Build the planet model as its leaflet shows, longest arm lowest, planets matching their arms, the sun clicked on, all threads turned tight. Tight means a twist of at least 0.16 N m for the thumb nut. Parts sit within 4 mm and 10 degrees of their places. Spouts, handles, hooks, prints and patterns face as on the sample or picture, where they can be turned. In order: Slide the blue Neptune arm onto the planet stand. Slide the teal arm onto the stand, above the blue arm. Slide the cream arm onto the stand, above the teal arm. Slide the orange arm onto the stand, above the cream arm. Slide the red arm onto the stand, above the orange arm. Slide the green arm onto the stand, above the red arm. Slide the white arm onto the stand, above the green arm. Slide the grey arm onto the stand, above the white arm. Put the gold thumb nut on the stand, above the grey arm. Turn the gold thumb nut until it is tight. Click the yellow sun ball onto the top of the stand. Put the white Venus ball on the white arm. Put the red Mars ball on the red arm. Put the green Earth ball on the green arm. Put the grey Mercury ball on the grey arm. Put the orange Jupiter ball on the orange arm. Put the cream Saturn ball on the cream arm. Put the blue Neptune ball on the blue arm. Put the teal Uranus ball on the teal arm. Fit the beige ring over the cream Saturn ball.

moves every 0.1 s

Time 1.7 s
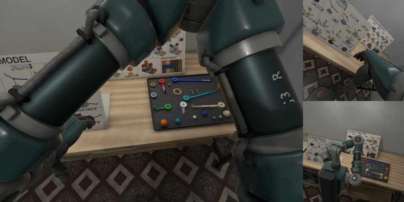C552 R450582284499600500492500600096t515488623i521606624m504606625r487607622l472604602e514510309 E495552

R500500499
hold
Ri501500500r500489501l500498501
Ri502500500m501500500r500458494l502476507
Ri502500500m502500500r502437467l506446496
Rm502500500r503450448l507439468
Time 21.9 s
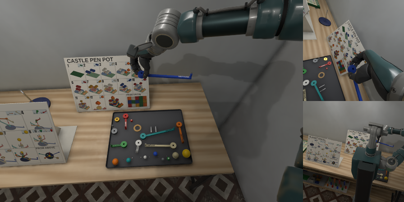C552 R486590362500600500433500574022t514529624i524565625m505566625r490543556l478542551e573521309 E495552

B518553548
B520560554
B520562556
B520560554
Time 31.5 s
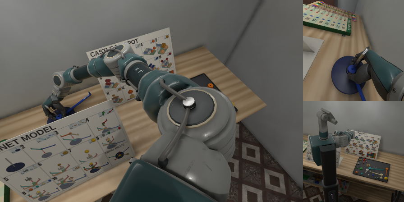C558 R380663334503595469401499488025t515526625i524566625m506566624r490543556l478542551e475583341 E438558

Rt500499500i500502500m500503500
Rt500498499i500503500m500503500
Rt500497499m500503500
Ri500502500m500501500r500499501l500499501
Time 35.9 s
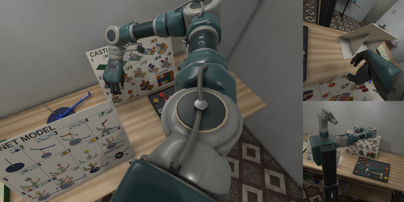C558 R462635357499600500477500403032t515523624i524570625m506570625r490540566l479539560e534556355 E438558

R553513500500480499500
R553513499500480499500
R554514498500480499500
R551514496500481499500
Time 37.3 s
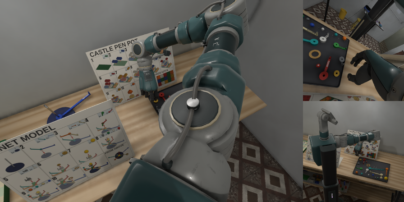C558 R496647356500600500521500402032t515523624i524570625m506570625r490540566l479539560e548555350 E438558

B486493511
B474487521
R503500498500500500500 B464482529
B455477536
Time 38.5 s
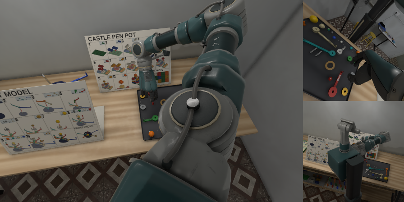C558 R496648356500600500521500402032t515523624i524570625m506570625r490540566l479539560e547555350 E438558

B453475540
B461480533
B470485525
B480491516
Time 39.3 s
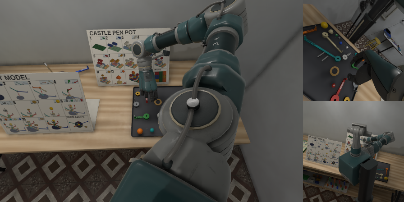C558 R496647356500600500521500402032t515523624i524570625m506570625r490540566l479539560e548555350 E438558

hold
hold
hold
hold
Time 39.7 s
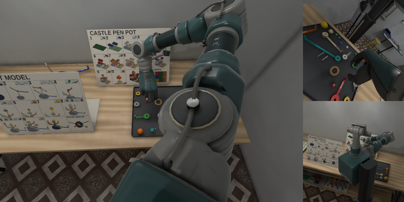C558 R496648356500600500521500402032t515523624i524570625m506570625r490540566l479539560e548555350 E438558

hold
R504501496500496500500
R509503494500491500500
R515506490500486500500
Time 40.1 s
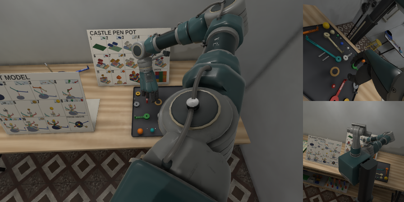C558 R498648355500600500527500404032t515523624i524570625m506570625r490540566l479539560e548555350 E438558

R519507488500482500500
R521508487500479500500
R522509487500479500500
R521509487500479500500
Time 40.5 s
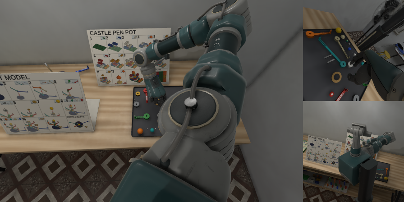C558 R505652351500600500551500414032t515523624i524570625m506570625r490540566l479539560e550554349 E438558

R520510487500481500500
R516509490500484500500
R511508493500489500500
R505504496
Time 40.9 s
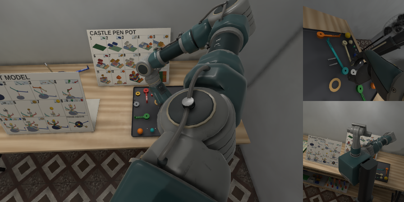C558 R512656347500600500569500428032t515523624i524570625m506570625r490540566l479539560e551554349 E438558

hold
R500500499500500500500
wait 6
R500500499
R500501499
hold
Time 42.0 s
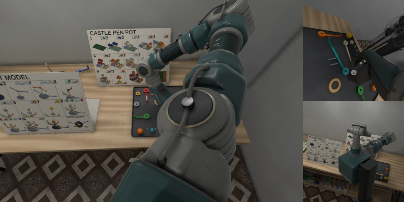C558 R512656347500600500570500429032t515523624i524570625m506570625r490540566l479539560e551554349 E438558

hold
hold
R500502501
R500504503
hold
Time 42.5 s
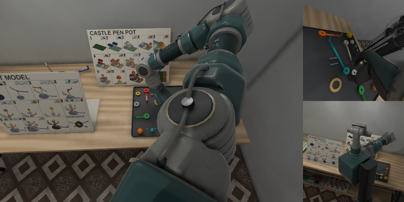C558 R512658348500600500570500429032t515523624i524570625m506570625r490540566l479539560e550555350 E438558

hold
hold
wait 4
R501507499
R501514499
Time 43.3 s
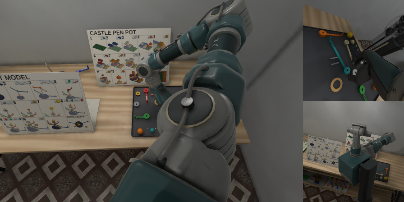C558 R512659348500600500570500429032t515523624i524570625m506570625r490540566l479539560e549555350 E438558

R501520499
R500520499
R500517499
R500512498
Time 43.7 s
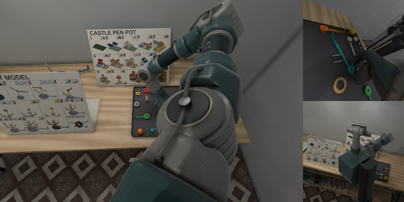C558 R512666348500600500570500429032t515523624i524570625m506570625r490540566l479539560e545559351 E438558

R500506498
hold
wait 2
Rt500504500i500496500m500495500
hold
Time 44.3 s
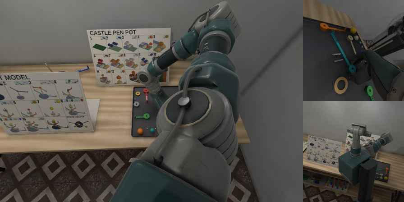C558 R512668348500600500570500429030t515524624i524570625m506569625r490540566l479539560e544559352 E438558

Rt500504500i500496500m500495500
Rt500499500i500496500m501500500
Ri500501500m500499500
Rt501508498i499498499m500496498r500500499l500500499
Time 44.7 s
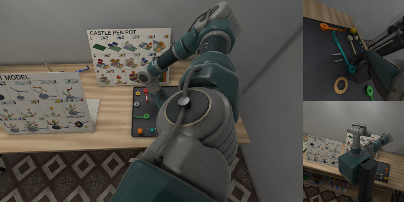C558 R512668348500600500570500429027t515524624i524566625m506566625r490540566l479539560e544559352 E438558

Rt501516496i499495498m499493497r500500497l500500497
Rt501514497i499494499l501500497
Ri499494499m500493498r500500497
R501499499i499493499r500500497l501501497
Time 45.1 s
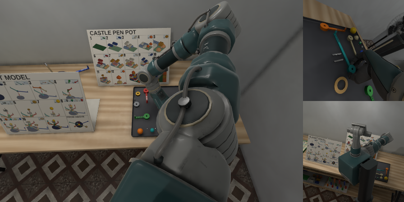C558 R512668348500600500570500429023t515527624i523566625m506565625r490540563l479539557e544559352 E438558

Rt500513497i499493498
Rr500500497l500500498
Rr500500497l500500498
R500498499l500500498
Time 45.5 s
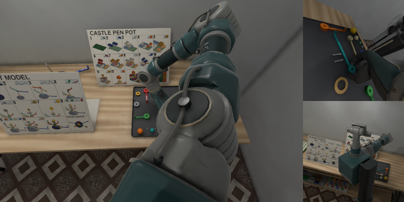C558 R512668348500600500570500429023t515527624i523566625m506565625r490540560l479539554e544559352 E438558

R499491499t501514496r500501498l500501498
R497481501500502500500
R492468504500506500500
R485460509500511500500t501515496m500493497r499501499l500501499
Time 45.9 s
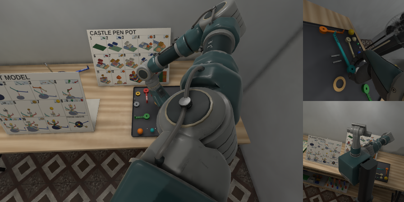C558 R511661349500600500568500426023t515527624i523566625m506565625r491541558l479540552e547557350 E438558

R477456513500515500500t501516496i499492498m500492497
R473456515500518499500t501518495i499491498m500491497l500501499
R471458515501520499500r500501499
R471460515501521500500
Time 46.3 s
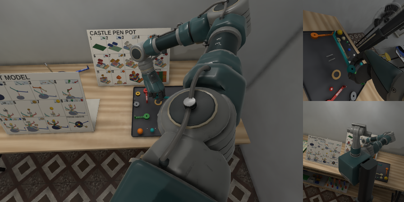C558 R501644355500600500549500413023t515528624i524566625m507565625r490542557l478541551e550554350 E438558

R470462514501521500500m499491496r500501499
R470463513500520500500
R470465511500520500500
R470465510500520500500
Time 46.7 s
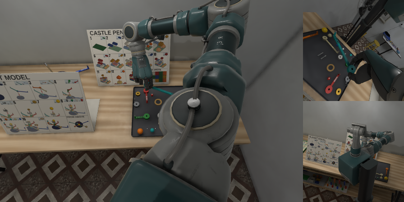C558 R489629360500600500522500402022t515528624i524566625m506564625r490543556l478542551e548553350 E438558

R470466509501521500500
R470466509501521500500
R469467508501520500500
R469468507500520500500
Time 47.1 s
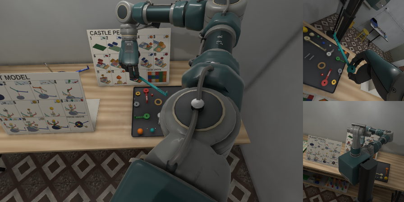C558 R477616365500600500493500400022t515528624i524566625m506564625r490543556l478542551e545553352 E438558

R468468505500520500500
R469468504500521500500
R469468503501521500500
R469469503501521500500
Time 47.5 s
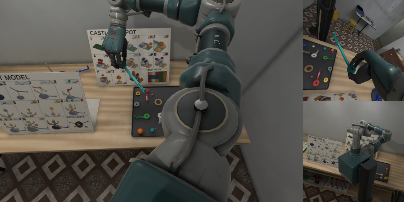C558 R465603367500600500465500406022t515528624i524566625m506564625r490543556l478542551e541553353 E438558

R468470501501520500500
R467470500501520501500
R467471500501520501500
R468471499500520500500
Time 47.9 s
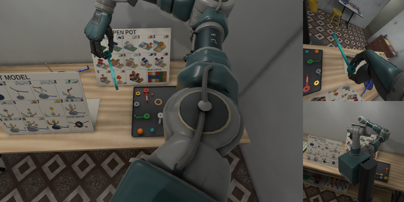C558 R452591368500600500441500419022t515528624i524566625m506564625r490543556l478542551e536552355 E438558

R468471497500521500500
R467472496501521500500
R470476496501519500500
R474481495501516500500
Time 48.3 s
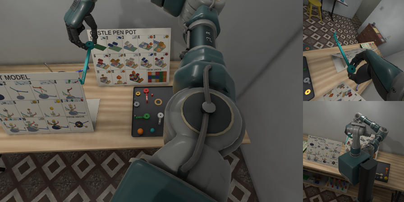C558 R439581367500600500421500439022t515528624i524566625m506564625r490543556l478542551e530551356 E438558

R482490496500511501500
R489498497500507501500
Rt500518495i499491497m500492497
hold
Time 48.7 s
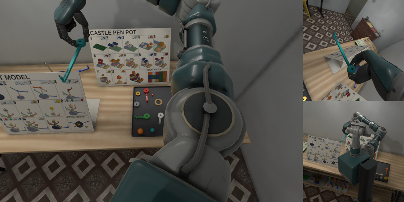C558 R433579367500600500414500448022t515528624i524565625m506564625r490543556l478542551e527550356 E438558

hold
hold
hold
hold
R501499497
